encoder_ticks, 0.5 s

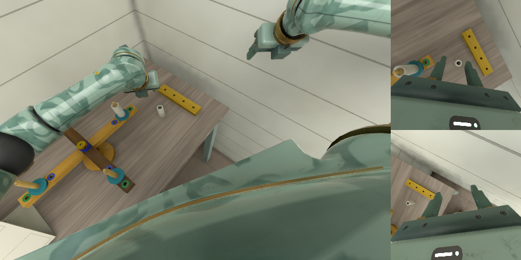R joints 79 83 -76 134 90 -98 -77, 412 -380 317, 47 -17 -86, -35 -94 0, 68. L joints 66 10 -77 85 65 -95 -92, 542 -18 190, 48 -10 -87, -22 -98 -1, 44. Torso joints 420. Base. Camera 99 -25 638, 43 -18 -89, -39 -92 0
2950,2994,1187,3572,3070,937,1169,68,2798,2159,1172,3016,2789,963,1006,44,420,0,0,2048

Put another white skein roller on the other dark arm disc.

2950,2994,1187,3573,3070,937,1168,68,2727,2112,1114,2859,2660,1201,833,44,420,0,0,2048
